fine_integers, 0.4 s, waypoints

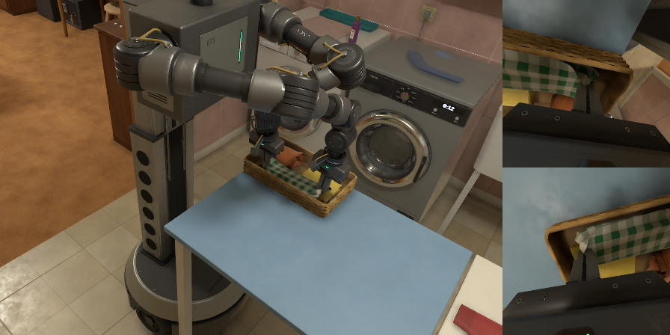R 478 82 60, -8 0 -100, -99 10 8, 3. L 258 100 52, -4 23 -97, -99 10 7, 3. Base. Camera 769 -894 903, -39 68 -62, 83 55 9
47819,8195,6000,20730,-22886,-834,342,25798,10005,5168,-20082,22303,3079,271,0,0,0

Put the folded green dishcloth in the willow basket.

47819,8195,4200,20755,-22914,-807,464,25798,10005,2968,-20065,22386,3063,255,0,0,8
